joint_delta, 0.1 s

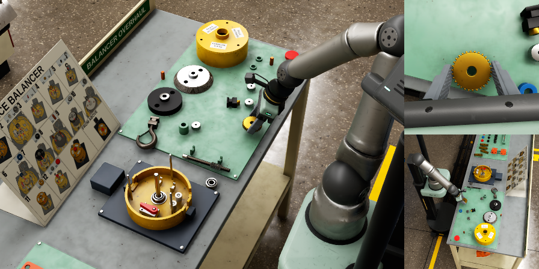R joints -67 -22 -102 139 -3 21 -53, 358 -189 972, 40 12 -91, 28 -96 0, 56. Torso joints 526. Camera -28 951 2236, 29 -60 -74, -91 -42 -1

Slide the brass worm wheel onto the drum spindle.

R540518622495524547496490
